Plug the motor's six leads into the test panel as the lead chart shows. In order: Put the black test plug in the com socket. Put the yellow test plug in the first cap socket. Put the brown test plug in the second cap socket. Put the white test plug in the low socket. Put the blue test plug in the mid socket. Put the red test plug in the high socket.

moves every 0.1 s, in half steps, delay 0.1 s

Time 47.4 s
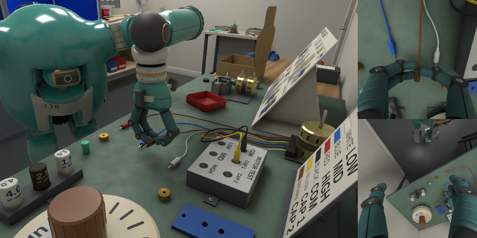C526 R411501393500600501584500554126t500425646i512574647m488574647e350480371 L490572368508600500578494438004t500512629i512493630m488489631e505515439

L511472488512518468500
L512474486511518470500
L515478486509518468500
L516480485509518468500
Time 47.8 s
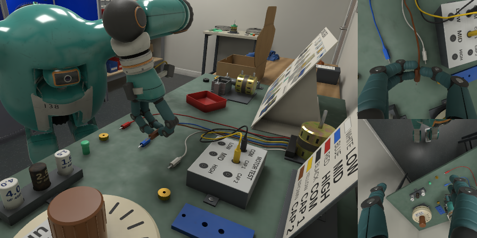C526 R411501393500600501584500554126t500425646i512574647m488574647e350480371 L493566366531595505566482427004t500512629i512493631m488489631e497511433

L516482485511518470500
L516484485511518470500
L517488486511518470500
L519488485511518470500
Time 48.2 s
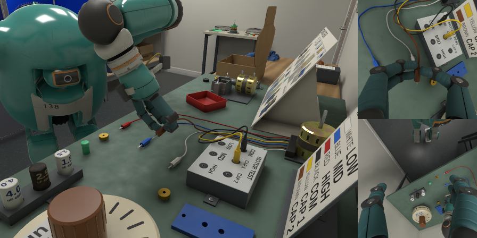C526 R411501393500600501584500554126t500425646i512574647m488574647e350480371 L498562362553585506550475417004t500512629i512493631m488489631e490509429

L520488483511518470500
L520490483511518470500
L522492484511518470500
L523494483509518468500
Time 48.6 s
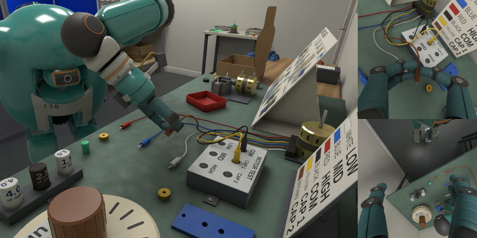C526 R411501393500600501584500554126t500425646i512574647m488574647e350480371 L503560359571570504532472409004t500512629i512493631m488489631e485509426

L523496483508518470500
L523496483511518470500
L524496484511518470500
L527498484511518470500
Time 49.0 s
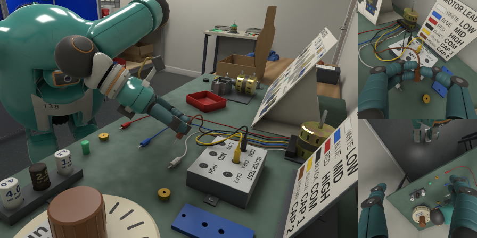C526 R411501393500600501584500554126t500425646i512574647m488574647e350480371 L508558355586551498513474404004t500512629i512493631m488489631e483511424

L527500484511518470500
L527502484511518470500
L527504484509520471500
L530504484509520471500
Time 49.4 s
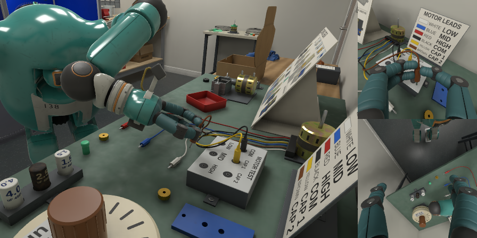C526 R411501393500600501584500554126t500425646i512574647m488574647e350480371 L515558351594531488494481402004t500512629i512493631m488489631e483512424

L533504484511518470500
L533508484511518470500
L533512484511518470500
L534514485508514475500
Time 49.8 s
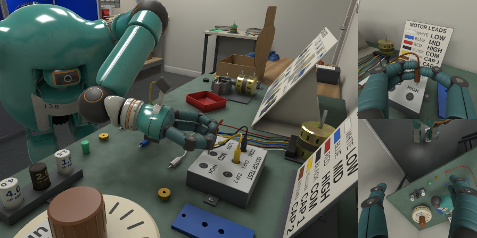C526 R411501393500600501584500554126t500425646i512574647m488574647e350480371 L522559347597510476477492403004t500512629i512493631m488489631e484516423

L532518485505508486500
L526520488502504494500
L515518495
L506512500
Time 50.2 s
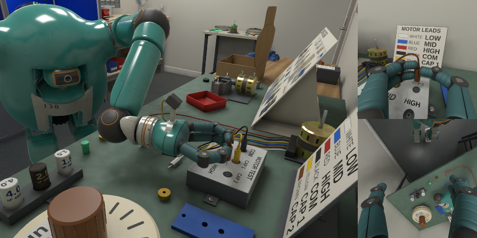C526 R411501393500600501584500554126t500425646i512574647m488574647e350480371 L528562344596502471471498404004t500512629i512493631m488489631e484521423

L500506500
hold
hold
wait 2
L500504497503500497500
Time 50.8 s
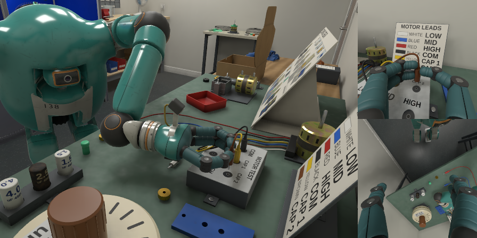C526 R411501393500600501584500554126t500425646i512574647m488574647e350480371 L529564344596502471471498404004t500512629i512493631m488489631e484521422

L500508497502500494500
L498512499
L500512500
L500512500
